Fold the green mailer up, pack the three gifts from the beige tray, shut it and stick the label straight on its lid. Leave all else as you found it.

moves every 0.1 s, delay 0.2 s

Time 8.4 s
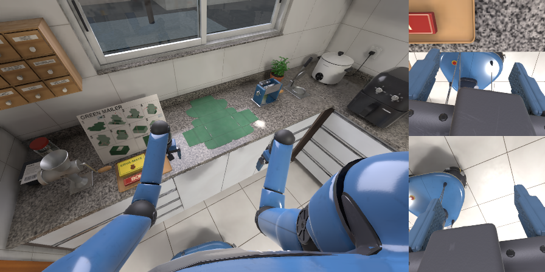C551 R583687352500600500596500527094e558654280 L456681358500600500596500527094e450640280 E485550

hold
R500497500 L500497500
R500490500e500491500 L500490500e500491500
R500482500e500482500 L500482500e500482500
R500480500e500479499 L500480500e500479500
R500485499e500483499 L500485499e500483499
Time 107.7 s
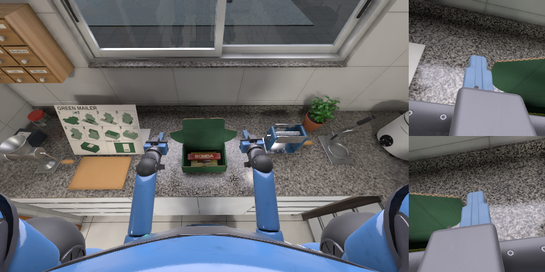C556 R551664367491537592600502509000e555655233 L448664363502538593600498499000e448655230 E499556

R494515537 L503515537
R494514536 L503514535
R494512532 L504512531
R492507517 L507506518
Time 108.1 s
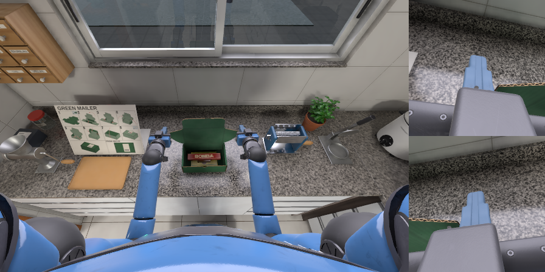C556 R549669379491537592600502509000e555656247 L449669375502537593600498499000e448656243 E499555

R490502502 L510501503
R493499492 L508499492
R497498487 L504499487
R497498486 L503499486
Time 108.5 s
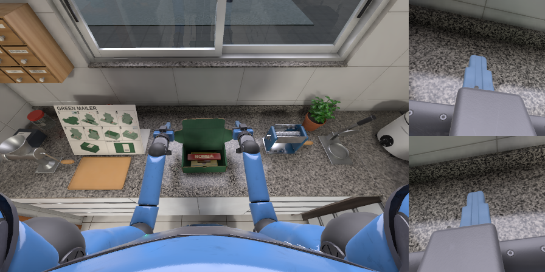C556 R546674389491537592600502509000e555655255 L452674386502538593600498499000e448655251 E499556

R496499486 L504499487
R495499486 L505499486
R494499485 L506499486
R493499485 L508499485
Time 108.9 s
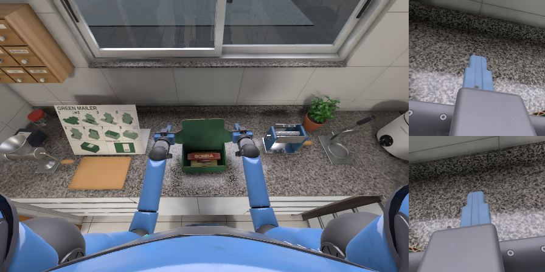C556 R544674384490537592600502509000e555655250 L454674381502538593600498499000e448655247 E499556

R492498485 L510499485
R490498486 L511499487
R488499487 L512499489
R486499489 L515499490
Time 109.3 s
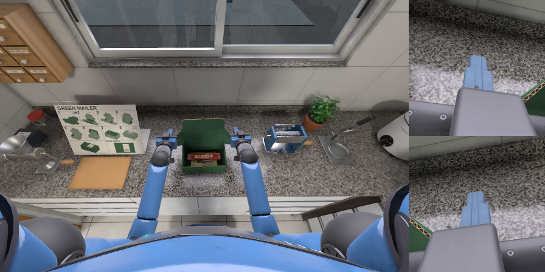C556 R542674378491537592600502509000e555656244 L457674375502538593600498499000e447656241 E499556

R484499491 L516499492
R483500493 L517499494
R483500495500499500500 L518499496
R485501497499496502500 L516500498500504498500
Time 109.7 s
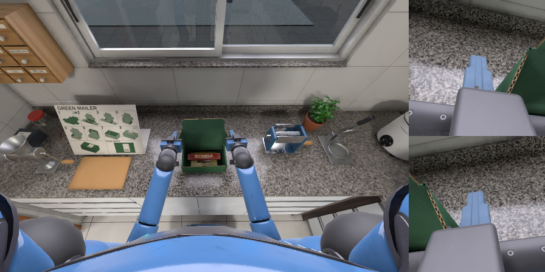C556 R535673373491537592600502509000e556655241 L464673370502538593600498499000e447655238 E499556

R488502499499492503500 L512502500500508497500
R494502497500494502500 L507503498500506498500
R497503494 L503504494
R498505488 L502505488
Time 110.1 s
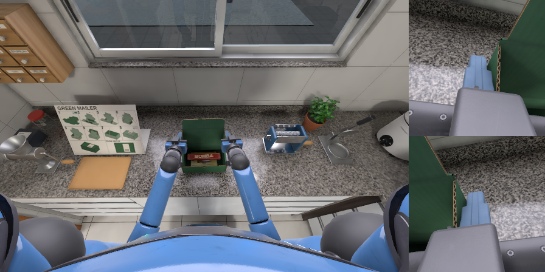C556 R529673372484537591599505515000e556655241 L470673370508537592600495493000e446655238 E499556

R499506483 L502506484
R498507480499498501500 L503507481499502499500
R497509480499497501500 L504509480499503499500
R497511481498494502500 L504511481499506498500
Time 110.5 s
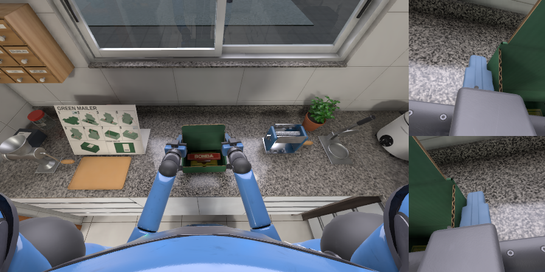C556 R529674367483536592599505516000e557655236 L471674365509536593600495492000e445655233 E499556

R497513484498492503500 L505513484498509497500
R497512488498490504500 L504512489498510496500
R497511492498488505500 L504511492499511495500
R497511493499488505500 L504511494499512495500
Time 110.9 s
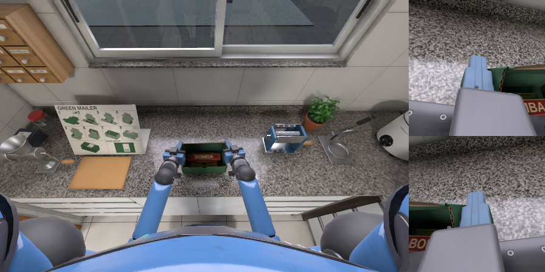C556 R529678360476536590597508523000e558654229 L471678358517536592598492484000e444654226 E499556

R496512493499487505500 L504512493499513495500
R496513493499487505500 L504513493499513495500
R496515493499489504500 L504515493499511495500
R496515493499492503500 L504515493500508497500
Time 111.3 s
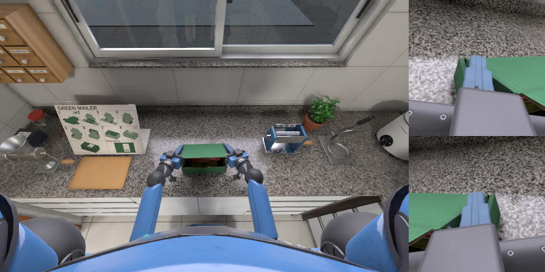C556 R529682356458534584591515539000e556654228 L471682354535534587594486468000e446653224 E499556

R496515494 L504515494
R499513495 L502513495499502499500
R507507497 L493507497
R515499496500498498500 L484500498499503501500
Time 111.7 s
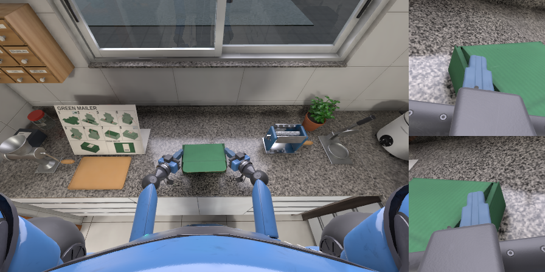C556 R529687353448532579585518549000e554654228 L471687351545532583589482458000e448654224 E499556

R516486485503497489500 L480491498497510507500
R512476472505496479500 L480486499494518514500
R510472467505495475500 L482488504493521517500
R510471467505495474500 L486493512493521517500
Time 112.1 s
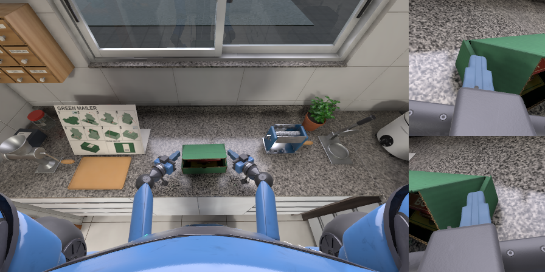C556 R534686349448535578585511552000e552654226 L466687350550536578586485452000e450654226 E499556

R509472468506495474500 L493497524493521517500
R506473470506494475500 L500501533493521517500
R498474474506495475500 L503503538493521517500
R491475479506495475500 L504503538493521516500
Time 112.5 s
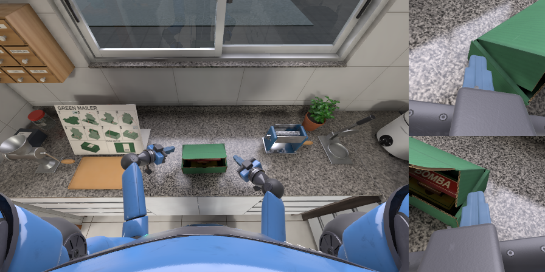C556 R539674335458547578578474557000e549649211 L460684356560557556569499427000e447656246 E499556

R485478485506496478500 L508502531494519514500
R480481489506497481500 L512503525495516513500
R478481491507497482500 L518505519496514512500
R478482493507497482500 L527506512496513511500
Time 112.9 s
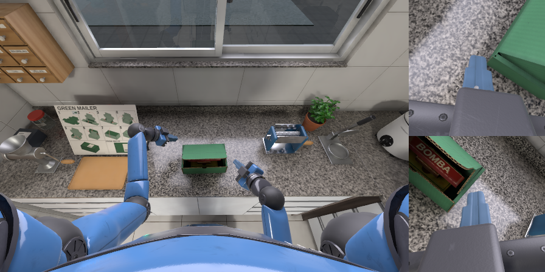C556 R535663325471553579558443559000e560643199 L463685371558576530542504409000e442649275 E499556

R477483494506497482500 L534508507496512510500
R472484497505496480500 L540510504497512510500
R464487501505496478500 L546512502497513510500
R456493506503496477500 L549516497497511509500
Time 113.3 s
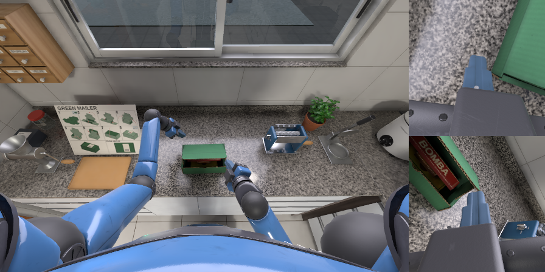C556 R525655322482552584536425555000e580645210 L474688377549586513521503402000e447642290 E499556

R450500511500495478500 L549521490498507506500
R459503511499496483500 L536518489499503503500
R481501505 L515507493
hold
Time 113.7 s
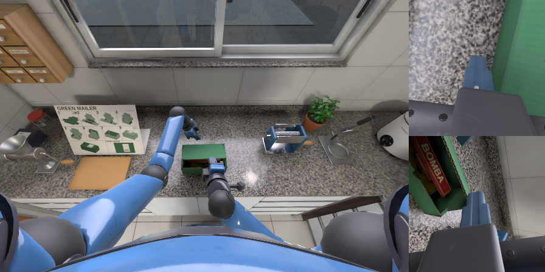C556 R506652324494552585505415552000e571653234 L495696376538593502505500400000e457637296 E499556

R501499498
R501500499500500500500 L501500500
hold
R500500501
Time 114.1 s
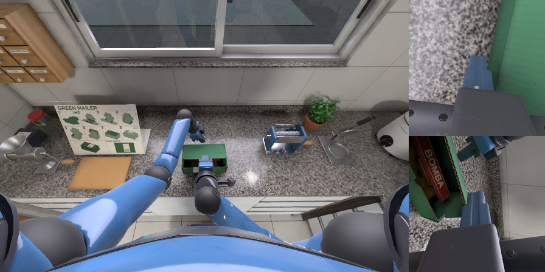C556 R502652325496553585498415553000e566655238 L500698374537593501504500400000e460638296 E499556

hold
hold
L499499499
hold
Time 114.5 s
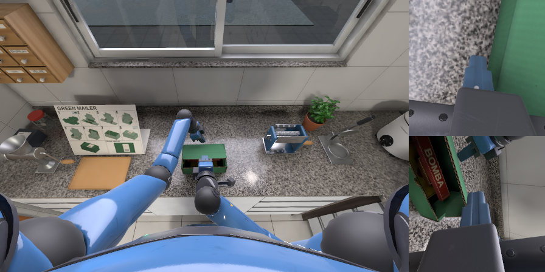C556 R502652325497553585498415553000e566655238 L500698374537593501504500400000e460637295 E499556

hold
hold
hold
R499506502498500500500 L500500496500501500500
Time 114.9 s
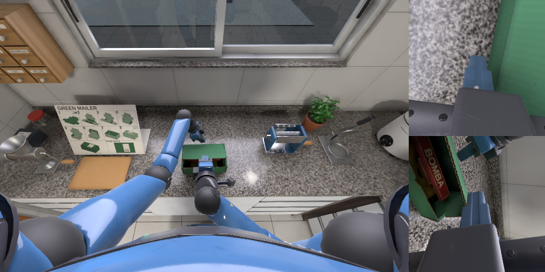C556 R502652325497553585498415553000e566655238 L499698374537593502505500400000e460638296 E499556

R499513504496500500500 L500499492
R498515504495499499500 L500499490
R498514504496499499500 L500500491
R499511505497500500500
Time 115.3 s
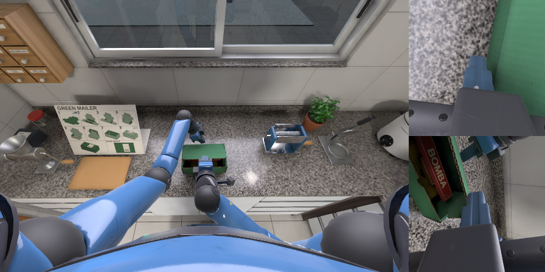C556 R502655326497555583498417555000e566655238 L499698372537593501504500400000e459639294 E499556

R500509505
R501509501
R501512498
R501516496499500500500
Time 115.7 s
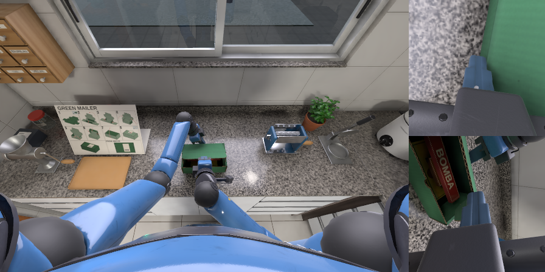C556 R501660328496559581498419559000e564655239 L499698371537593502504500400000e459640292 E499556

R501519494498500500500
R501524495496500499500
R501527497496500499500
R500529501497500500500
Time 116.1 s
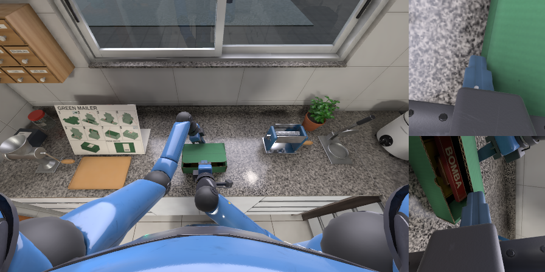C556 R501665325496560580498420560000e567654237 L499698371537593502504501400000e459640292 E499556

R500530506
R500528511499500500500 L501500496
R500525513499500500500
R500522515498500500500
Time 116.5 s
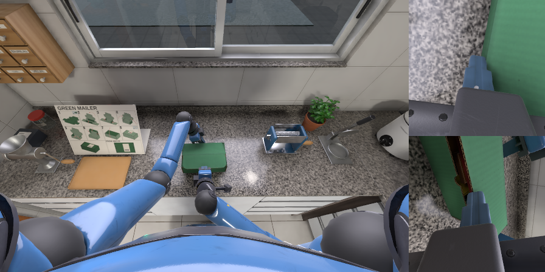C556 R501676323497564577497423564000e569654236 L499698371537593503504501400000e459640292 E499556

R500515513498500500500
R500493494
R501471476499500500500
R501458479497500500500
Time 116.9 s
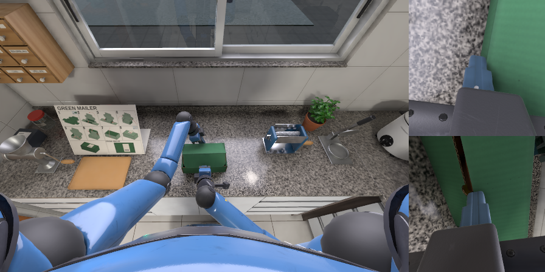C556 R501686329497566575497425566000e566654236 L499698371537593502504500400000e459640292 E499556

R501452492495500499540
R499453505492500499540
R498462515491500500540 L499500500500500499500
R498488528491500500540
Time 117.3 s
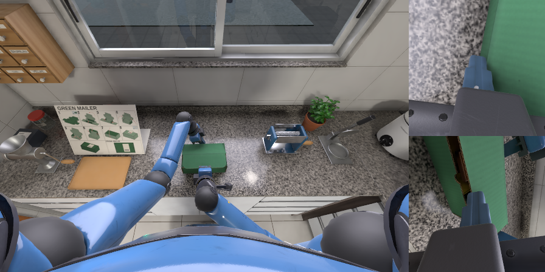C556 R501669322497569572497428569000e566655238 L499698371537593501504500400000e459640292 E499556

R499513535492500499540
R500514524495500499540
hold
hold
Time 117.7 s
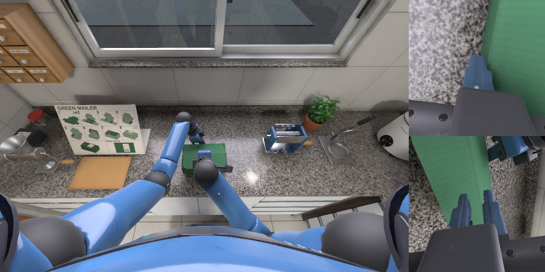C556 R501663333497578562496438578026e553655247 L499698370538592501504500400000e459640291 E499556

hold
hold
hold
R500500501
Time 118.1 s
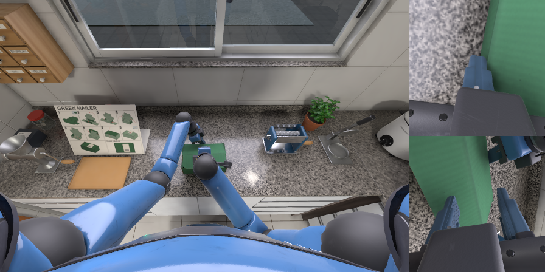C556 R501664335497579561496439579052e551655248 L499698370538593501504500400000e459640292 E499556

hold
R500500500
hold
hold
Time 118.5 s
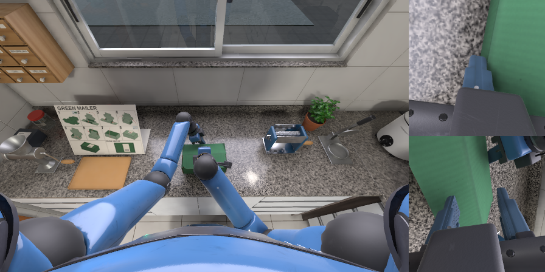C556 R501664335498579561496439579052e552655248 L499698370538592501504500400000e459640291 E499556

L501500499
hold
hold
R500506499
R501511497
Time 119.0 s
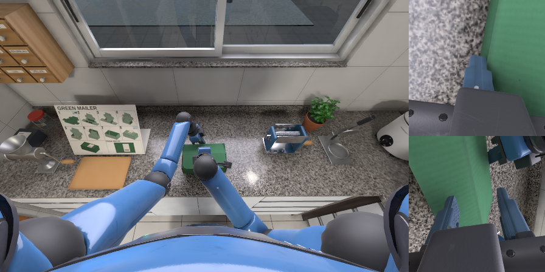C556 R501664335498579561496439579052e552655248 L500698370538592501504500400000e459640291 E499556

R501513497
R501513497
R500513499498500501500
R500513503496500500500
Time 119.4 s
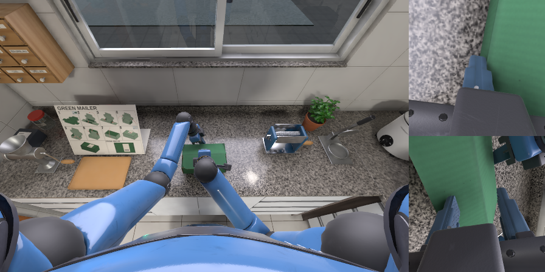C556 R501669334497579561496439579052e553656247 L500698370538593501504500400000e459640291 E499556

R500515506494500500500
R500517508492500500500
R499517510490500499500
R499516512489500499500
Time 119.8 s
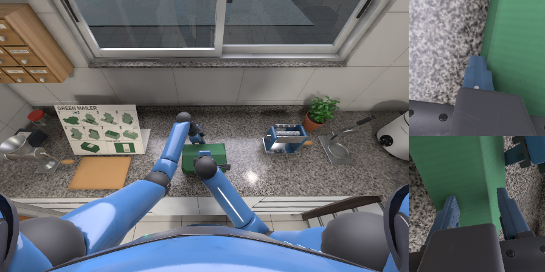C556 R501676335497583555497445583052e553655247 L500698370538593502504500400000e459641292 E499556

R499515514489500500500
R499514515488500500500
R499511511490500500500
R500508505493500500500
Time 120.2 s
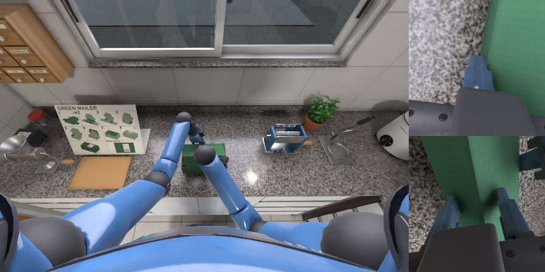C556 R501683340498592539496461592052e547655255 L499698370538593502504500400000e459641292 E499556

R500509500
R500510497499500500513
R500512491
R500512487498500500533 L498498501
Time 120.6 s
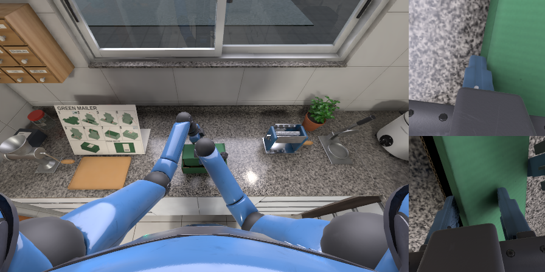C556 R501686342498595531496469595053e545653261 L500698370538593502504500400000e459640292 E499556

R501511486497500499500 L488488509
R501509488 L477478516
R500509490498500500500 L468478512
R500509490 L462484502
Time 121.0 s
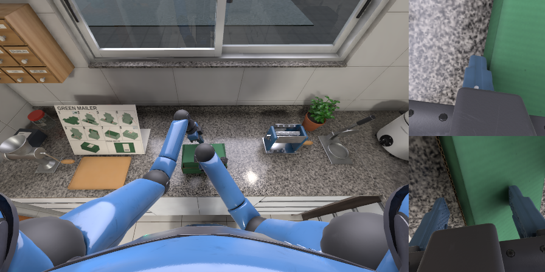C556 R501691337499596529496471596086e546654258 L496694373538592502504500400000e458640293 E499556

R500510491498500500500 L460487494
R500512491497500500500 L460489489
R500512493 L460489488
R500511497 L459490488
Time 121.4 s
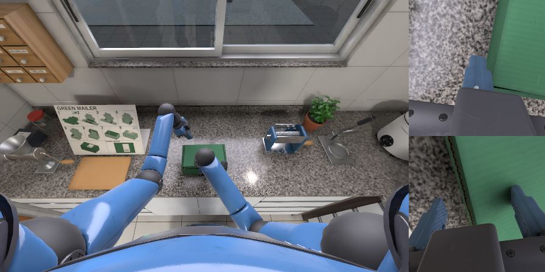C556 R501695333499596527496473596086e548655254 L479687373538592502504500400000e452640293 E499556

R500508499 L459490489
R501500500 L463491490
R504482499500500500500 L478495495
R510463499502500500460 L493499499
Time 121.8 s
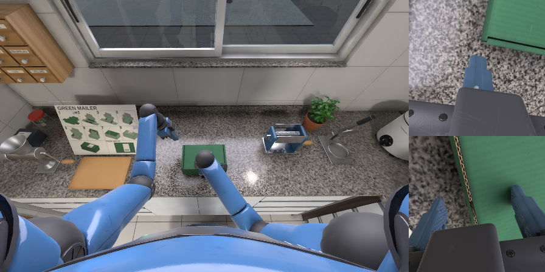C556 R501698333499596527496473596086e549655254 L461683368538592502504500400000e445643289 E499556

R523461501502500500460
R535470503502500500460
R543480505
R548488506
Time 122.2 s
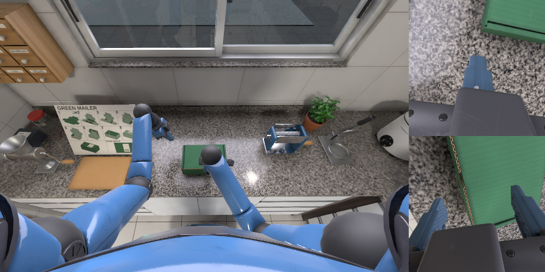C556 R508684333498596529496471596086e550655253 L457682367538592501504500400000e443643288 E499556

R548491507501500499460
R545493506501500499460
R528495504501500500460
R509498501501501499460
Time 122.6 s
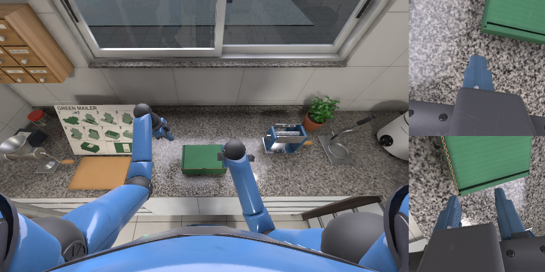C556 R526679335498595530496470595046e553655249 L457682367538592501504500400000e443643288 E499556

R501500500500501499462
hold
hold
hold
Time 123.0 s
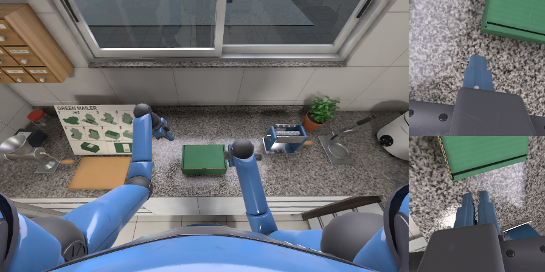C556 R533678336499595531496469595002e554655248 L457682367538592501504500400000e443643288 E499556

hold
hold
L485493484506499506534
L469487469512498512500
L464485463514498514500
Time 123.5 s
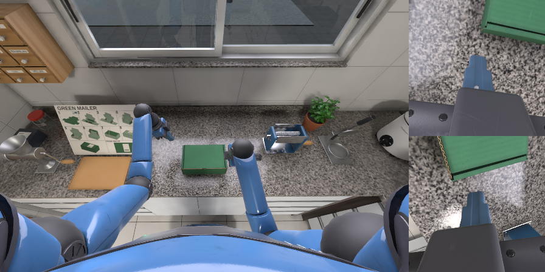C556 R533678336499595530496469595000e554655248 L457682367538592501504500400000e443643288 E499556

L465484462514499514500
L465484463514499514500
L465485465514498514500
L465485465514498514500
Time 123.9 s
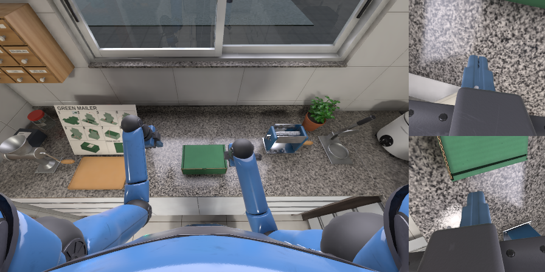C556 R533678336499595531496469595000e554655249 L443676352519596521504521402007e444652268 E499556

L464484464514498514500
L464483463513498514500
L467483466513498513500
L480489479508499508500
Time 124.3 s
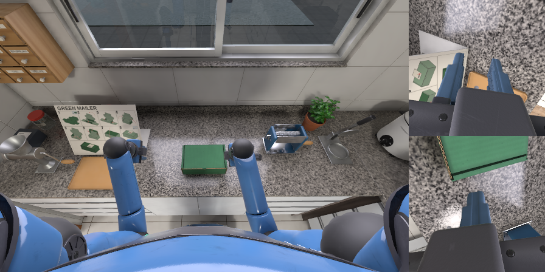C556 R533678336499595530496470595000e554655248 L427668336499591542500542409034e447655245 E499556

L493497493
R500500501
hold
hold
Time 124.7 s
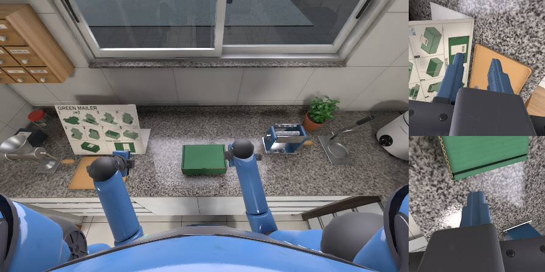C556 R533678336499595531496469595000e554656249 L418664327487584553496553415034e452655233 E499556

hold
L500499498 B500501500
B500504500
B499508500
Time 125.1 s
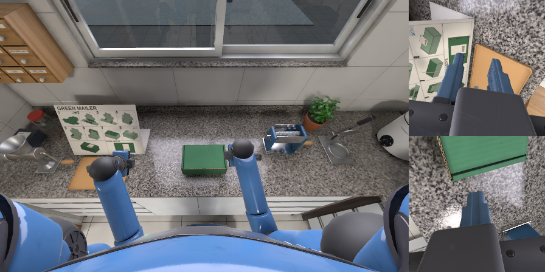C556 R533678336499595530496470595000e554655248 L418664327487584553496553415034e452655232 E499556

B499513500
B499517500
B499521500
B498525500
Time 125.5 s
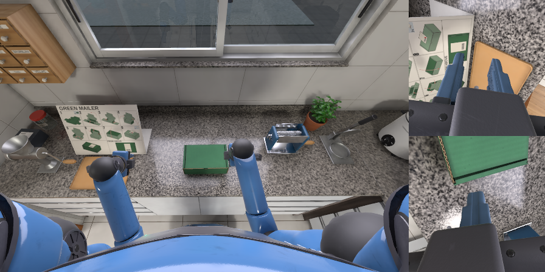C556 R533678336498595531497469595000e553655248 L418664327487584553496553415034e451655232 E499556

B498529499
B498532499
B498536500
B497539500
